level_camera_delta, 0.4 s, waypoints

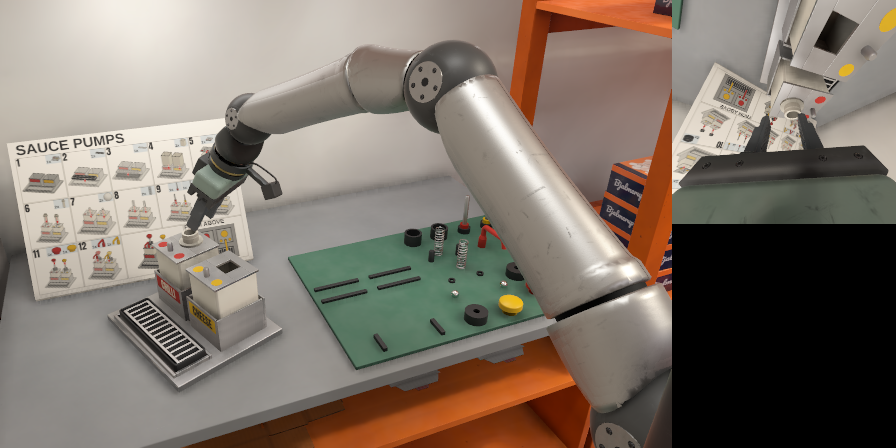R -237 479 897, -47 86 19, -38 0 -93, 39. Camera 1458, 0 48 88, 100 1 0

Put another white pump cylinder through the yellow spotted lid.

R620489547507549511509
